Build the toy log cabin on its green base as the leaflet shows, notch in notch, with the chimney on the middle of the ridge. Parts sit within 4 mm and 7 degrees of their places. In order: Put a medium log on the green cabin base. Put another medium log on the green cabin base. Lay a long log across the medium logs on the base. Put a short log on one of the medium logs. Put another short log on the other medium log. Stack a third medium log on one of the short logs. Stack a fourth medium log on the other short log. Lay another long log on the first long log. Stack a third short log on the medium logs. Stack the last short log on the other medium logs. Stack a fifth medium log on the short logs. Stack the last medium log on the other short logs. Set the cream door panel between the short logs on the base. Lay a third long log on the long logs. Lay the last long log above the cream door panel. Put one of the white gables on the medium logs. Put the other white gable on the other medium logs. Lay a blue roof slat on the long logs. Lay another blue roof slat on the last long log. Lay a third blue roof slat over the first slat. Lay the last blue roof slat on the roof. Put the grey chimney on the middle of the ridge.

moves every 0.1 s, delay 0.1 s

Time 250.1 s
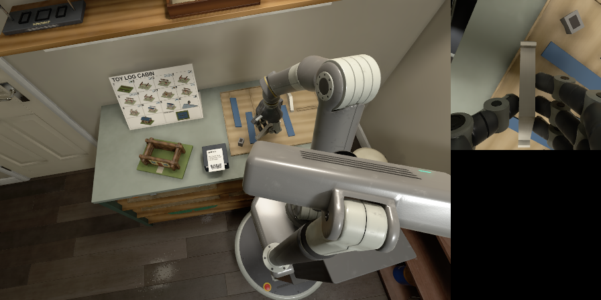C564 R528746398502600498438503578012t500482674i530517678m500517678r470518677e556605337

R436500489500486502500
R437500489501486502500
R437500489501487502500
R437500489500487501500
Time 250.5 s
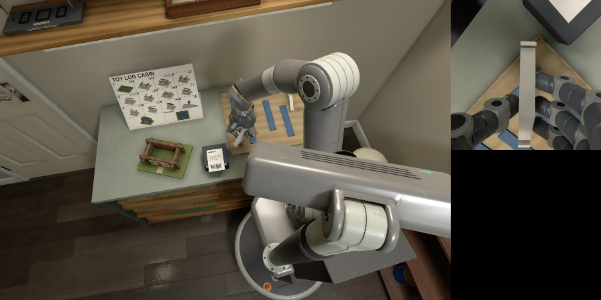C564 R500746392501600499423502563012t500482674i530517678m500517678r470518677e547607340

R436500490500487501500
R437500490501487502500
R437500489501487502500
R437500489501488502500
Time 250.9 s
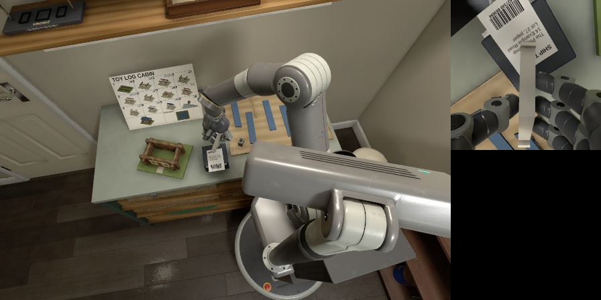C564 R471746387500600500411500547012t500482674i530517678m500517678r470518677e536612346

R437500489501489502500
R437499489500489501500
R437500489500490501500
R439501490501491502500
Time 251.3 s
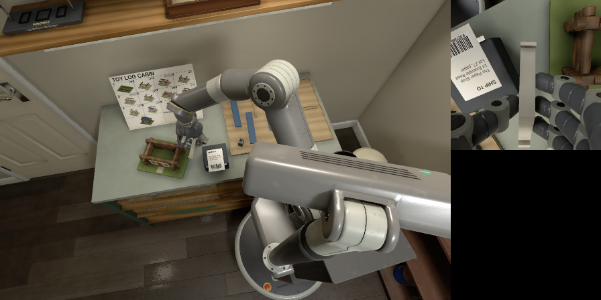C564 R443746381499600500405500530012t500482674i530517678m500517678r470518677e521620350

R446502491501492502500
R456503492500494501500
R473509496500497501500
R488514499
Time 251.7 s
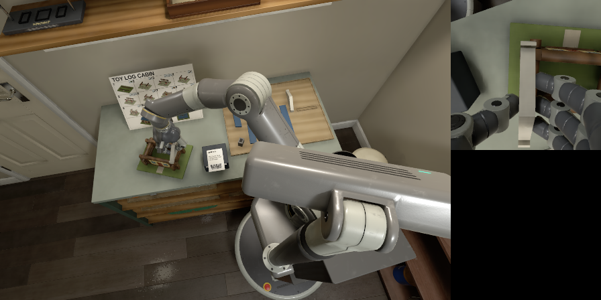C564 R420748377499600499402499520012t500482674i530517678m500517678r470518677e506630352

R497510500e498506505
hold
hold
hold
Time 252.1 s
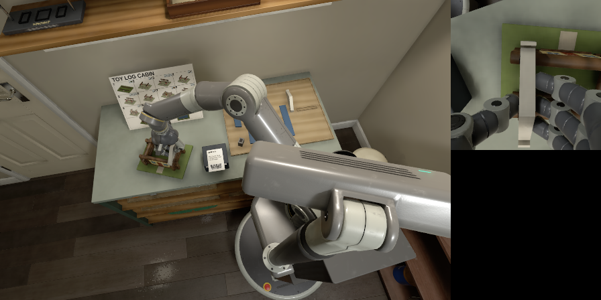C564 R419751377498600500402498520012t500482674i530517678m500517678r470518677e503634353

R500508499501501502500
R501515498501503503500
R501514499
R501508500
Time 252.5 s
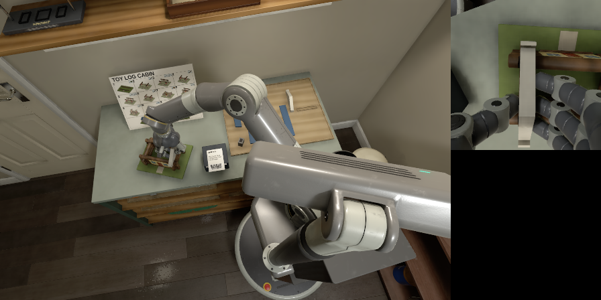C564 R419755376495600501403495522012t500482674i530517678m500517678r470518677e503634354

R500504500
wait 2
Rt500510497i500494498m500493498r500494499
Rt500503499i500498499m500498499r500498499
Rt500499500i500501500m500501500r500501500
Rt500498500i500502500m500502500r500502500
Rt500497500i500503500m500503500r500503500
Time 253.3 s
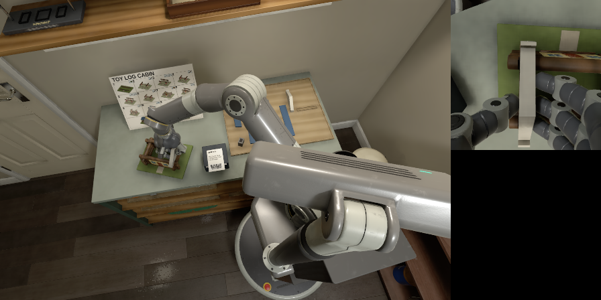C564 R419757376495600501403495522014t500481675i530518678m500518678r470519678e503635354

Rt500496500i500504500m500504500r500504500
Rt500492500i500507500m500507500r500506500
Rt500493501
hold
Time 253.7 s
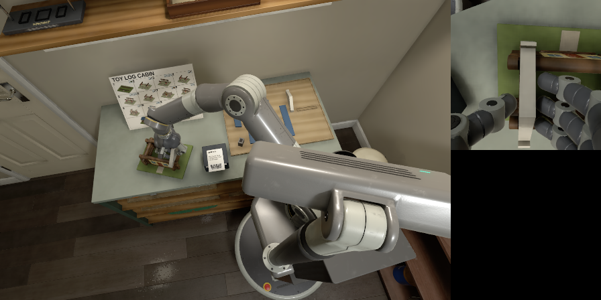C564 R419757376495600501403495522025t500475675i530523678m500524678r470524678e503635354

Ri500502500
R500498500r500501500
R500489500
R500479500t500499500
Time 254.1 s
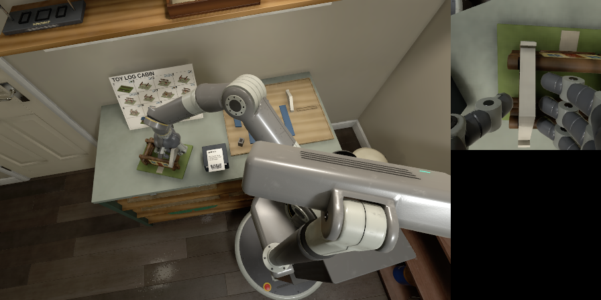C564 R419756376495600501403495522031t500472676i530526678m500526678r470526678e503635354

R501474500
R501476500
R500486500
hold
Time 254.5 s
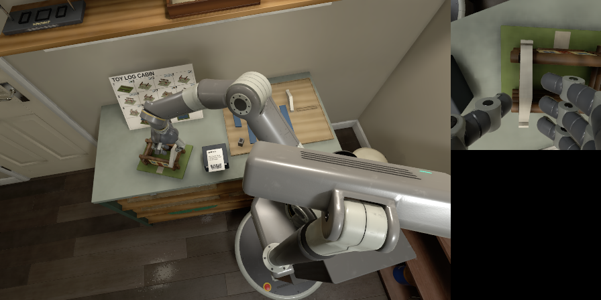C564 R419746376495600501403495522031t500471676i530526678m500526678r470526678e506630352

R500500500
hold
R502498501m500499500
R511492506500504500500t500503499i500499500m500498499r500499500
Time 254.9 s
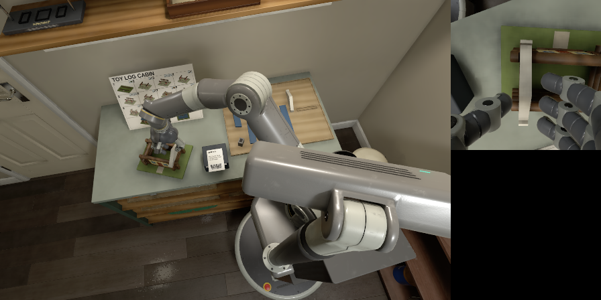C564 R419746376495600501403495522031t500471676i530526678m500526678r470526678e506630351

R524487513500508500500t500499500i500501500m500499500r500501500
R540488522500515500500t500503500i500499500m500499500r500499500
R553493529499521499500t500505499i500497500m500498500r500498500
R558497532499524499500t500506498i500497499m500497499r500497499
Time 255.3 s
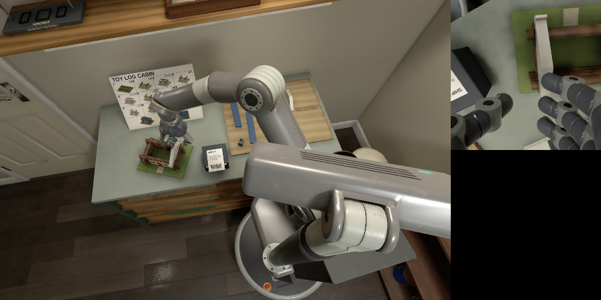C564 R432741384495600502408495539029t500473675i530526678m500525678r470526678e513624351

R559499532499526499500t500498500i500500501m500501500r500500501
R559500532499529498500i500501500
R558500532499531498500r500501501e524492501
R559500532499532499500t500498501i500501500
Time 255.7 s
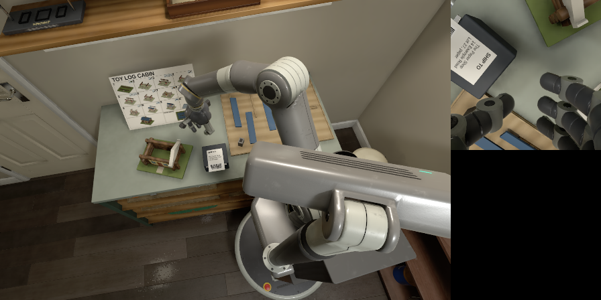C564 R458741399498600502433497574028t500473675i530525678m500525678r470526678e526617350

R559499533498532499500
R558500532498533499500
R558500532499535499500
R559500532499535499500
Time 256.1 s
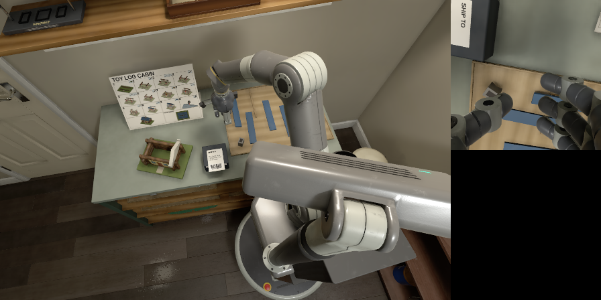C564 R481741412499600500472499596030t500472676i530525678m500525678r470526679e535615351

R559500532499535499500
R559500533499535500500
R559500533499535500500
R559500532499535500500
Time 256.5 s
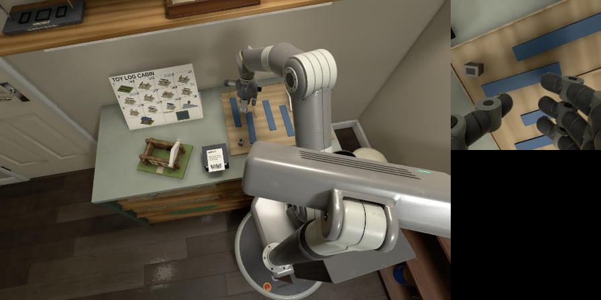C564 R508741427499600499527501596030t500472676i530525678m500525678r470526679e542616354

R559500532499534500500
R559500532499532501500
R559501532499531501500
R559503532500530500500e519517519
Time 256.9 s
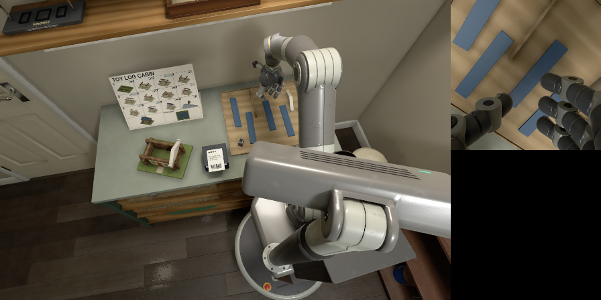C564 R537741444497600497576504565030t500472676i530525678m500525678r470526679e548620361

R557507531500529500500
R555518529500527501500
R548530527501524501500
R534539519501520500500
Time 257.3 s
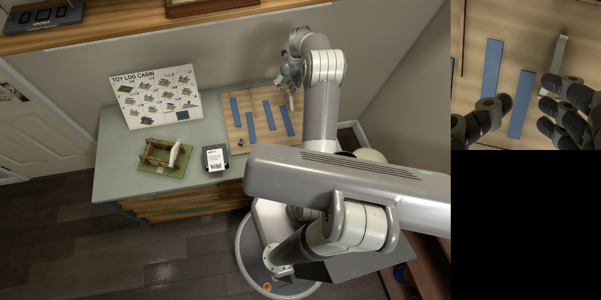C564 R562746458494600498596506526030t500472676i530526678m500525678r470526679e557630371

R519541510501515500500
R507535504501509500500
R502526501
R500514500
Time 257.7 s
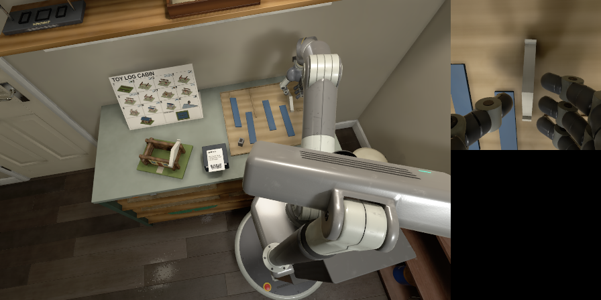C564 R570763462493600499600507506030t500472676i530526678m500525678r470526679e561642379

hold
hold
hold
R499510500
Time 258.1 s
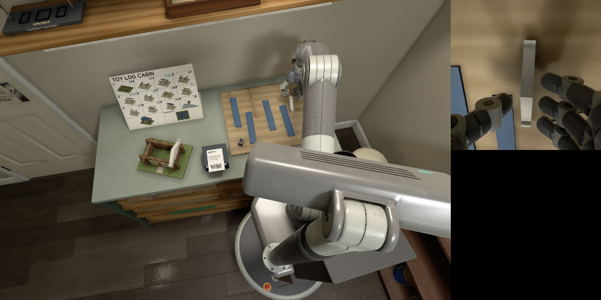C564 R570765462494600500600506507030t500472676i530526678m500525678r470526679e561643380

R499520499500499500500
R500524499500498500500
R500520500
R500511500
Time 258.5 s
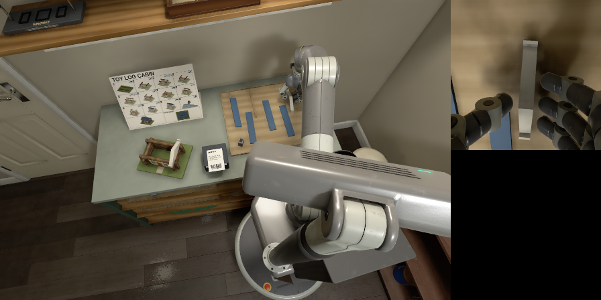C564 R570773462494600499599506508030t500472676i530526678m500525678r470526679e561647382

hold
R500500500
Rt500504500i500496500m500496500r500495499
Rt500511500i500489500m500489500r500489499
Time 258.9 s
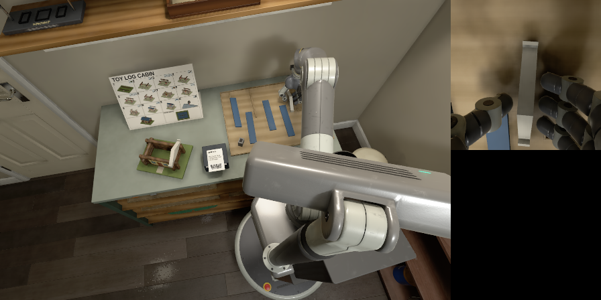C564 R570775462494600499599506508030t500472676i530526678m500525678r470526679e561649383

Rt500504499i500498500m500498500r500497499
Rt500502500i500498500m500498500r500498500
Rt500504500i500495500m500496500r500496500
Rt500504500i500495500m500495500r500496500
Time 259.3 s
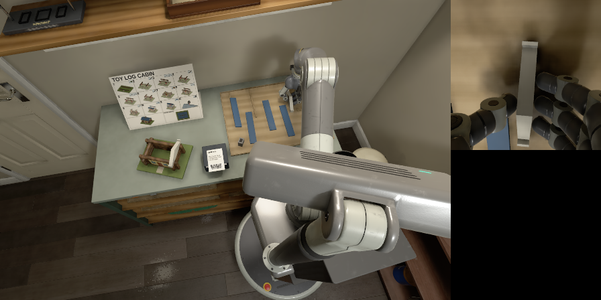C564 R570775462494600499599506508019t500478675i530520678m500520678r470520678e561649383

Rt500504500i500495500m500495500r500496500
Rt500504498i500498499m500499499r500499499
Rt500510496i500495498m500496498r500496498
Rt500516493i500492496m500493497r500493497
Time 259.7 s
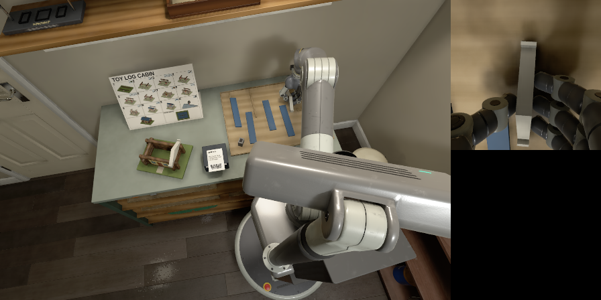C564 R570775462494600499599506508014t500480676i530517679m500517678r470517678e561649383

Rm500492497r500492497
Rt500515494i500491497m500491497r500491497
Ri500491497
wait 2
R500484500500499500500
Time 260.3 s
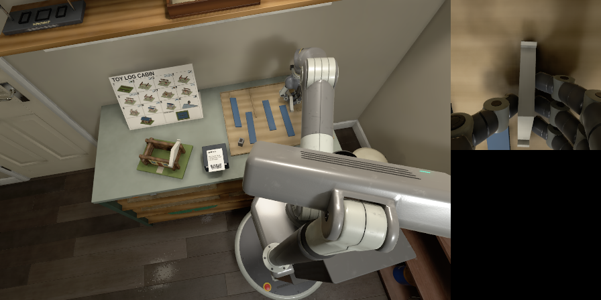C564 R569775462494600499599506508012t500482675i530517678m500517678r470517678e561649383

R498466499500497500500
R489451495500492499500
R479448491500486499500e493468479
R464455487500481499500
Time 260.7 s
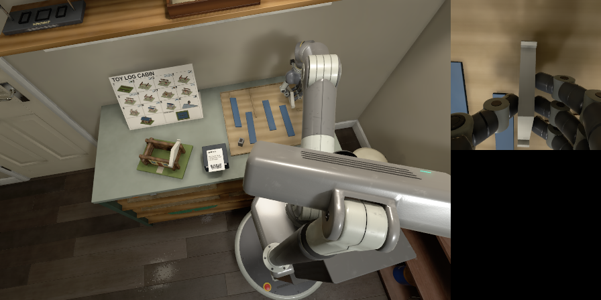C564 R568762461494600500599506514012t500482675i530517678m500517678r470517678e559641379

R452467481499479499500
R442480478499478500500
R439491477499477500500
R440497476499476499500
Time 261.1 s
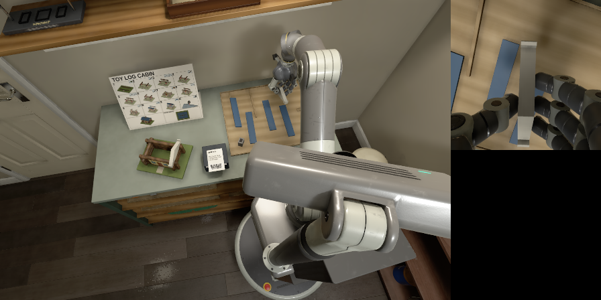C564 R548747453495600499590505544012t500482675i530517678m500517678r470517678e553628369

R439499476500475499500
R438500476500473500500
R439500476500473500500
R441500477500472500500
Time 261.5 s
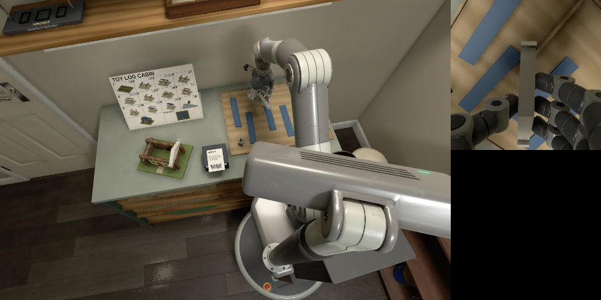C564 R521746442498600498566503575012t500482675i530517678m500517678r470517678e543624363

R440499477500472500500
R439500476500472500500e483500496
R440500476501471500500e483502498
R441500477501471500500
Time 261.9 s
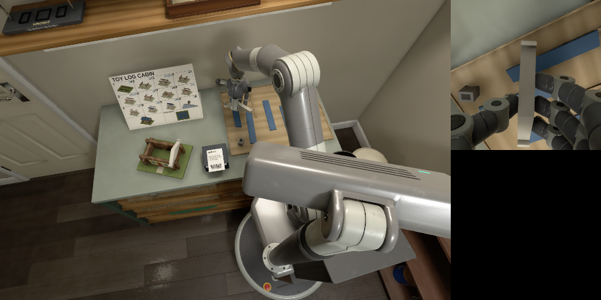C564 R494746431499600498527503596012t500482675i530517678m500517678r470517678e535623361

R440500476501471501500
R439500476501471501500
R440500477501471500500
R441500477501471500500
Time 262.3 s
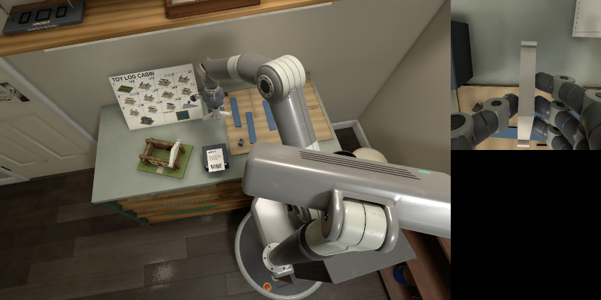C564 R467746420500600499482501598012t500482675i530517678m500517678r470517678e525625359

R440500476500472501500
R440499476500473501500
R440500476501473501500
R440500476501474501500
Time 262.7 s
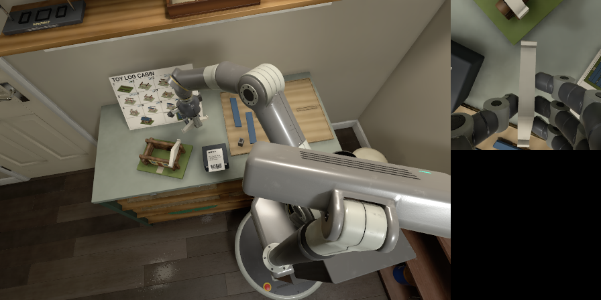C564 R441746409500600500441500581012t500482675i530517678m500517678r470517678e513632359

R441500477501476501500
R441500477501477502500
R441500477501478502500
R442500477501480501500
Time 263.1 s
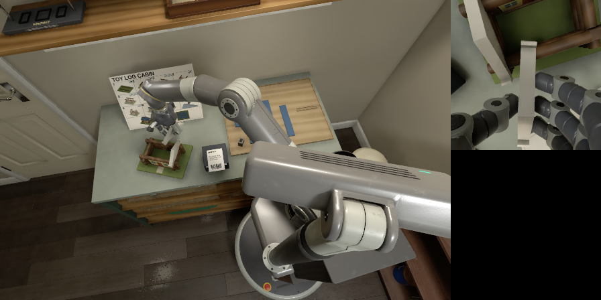C564 R417746399499600500417499556012t500482675i530517678m500517678r470517678e498642357

R444501478500482501500
R452502481500486501500
R461502486501489501500
R472506490501492501500
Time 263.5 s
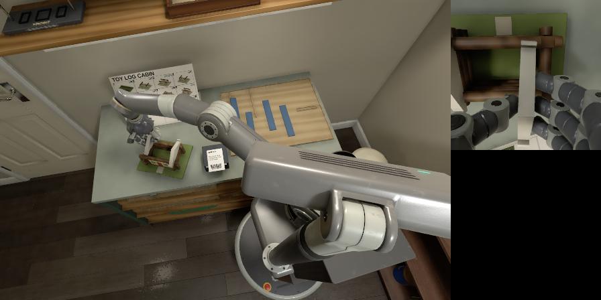C564 R390746388498600500404499527012t500482675i530517678m500517678r470517678e481660350

R484513494
R494513499
R499506500500500501500
R500500500
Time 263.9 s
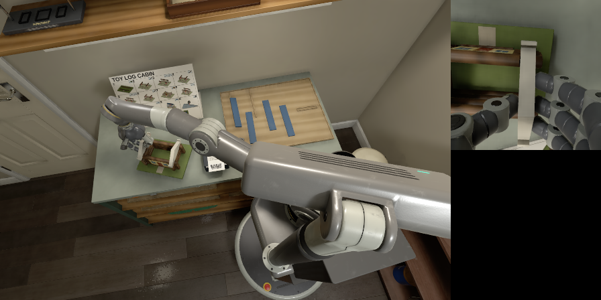C564 R382751384498600500402498520012t500482675i530517678m500517678r470517678e473672345

hold
hold
R501508501
R501515501501501501500
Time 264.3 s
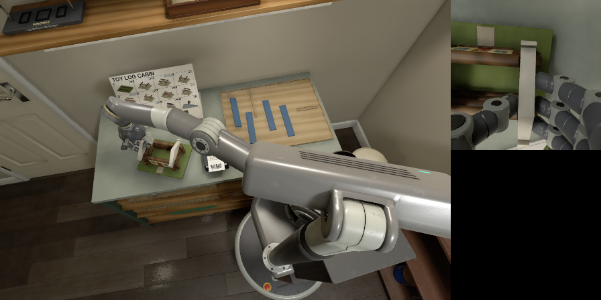C564 R381751384498600500402498520012t500482675i530517678m500517678r470517678e474672346

R501514501
R501507500
R501503500
hold
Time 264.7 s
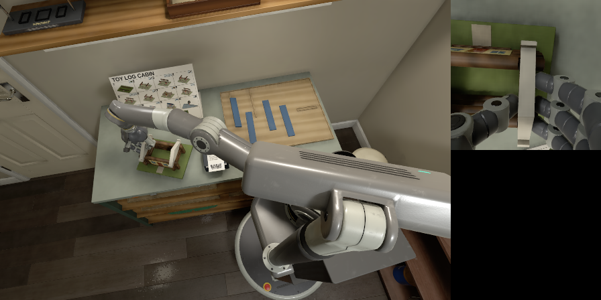C564 R382757385497600501402497521012t500482675i530517678m500517678r470517678e474672347

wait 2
R500500500t500507497i500495498m500495498r500495498
Rt500501500i500499500m500499500r500499500
Rt500498500i500502500m500502500r500502500
Rt500498500i500503500m500503500r500503500
Rt500496500i500504500m500504500r500504500
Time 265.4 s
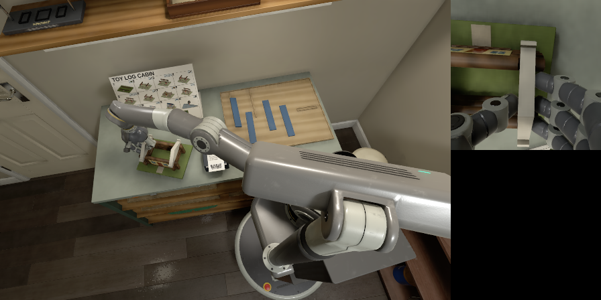C564 R382757385497600501402496521014t500480675i530518678m500518678r470518678e474672347

Rt500492500i500508500m500507500r500507500
Rm500507500
Rt500495501r500505500
hold
